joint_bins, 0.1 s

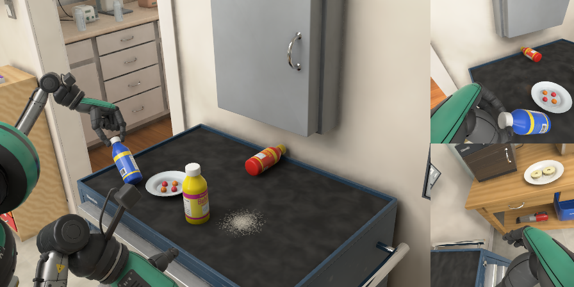R joints 63 41 -42 136 43 -104 143, 471 -73 131, 46 68 -57, 56 -72 -41, 96, tips 15 -12 123, 21 106 124, 4 106 125, -13 107 122, -28 104 102. L joints -32 32 92 129 88 -96 27, 227 508 101, 29 -42 -86, -80 -60 2, 13, tips 16 -26 124, 16 -64 125, 7 -45 63, -10 -43 56, -22 -42 51. Torso joints 246. Camera 548 -636 663, -4 89 -46, 100 1 -7

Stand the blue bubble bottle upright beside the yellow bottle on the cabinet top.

128 128 128 128 128 128 128 255 128 128 128 128 128 128 128 128 128 128 128 128 128 128 128 127 137 127 126 131 125 125 0 128 128 128 128 128 128 128 128 128 128 128 128 128 128 128 128
